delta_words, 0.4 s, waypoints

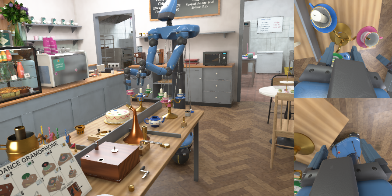R -239 537 2713, 0 100 1, -38 0 93, 94. L -94 434 2477, -17 98 -11, -75 -6 66, 48. Base. Camera 709, -1 23 97, 100 5 0

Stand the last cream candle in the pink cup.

R right 0 L right 133 down 19 near 49 tipnear 5 ccw 5 tipleft 3 B500500500
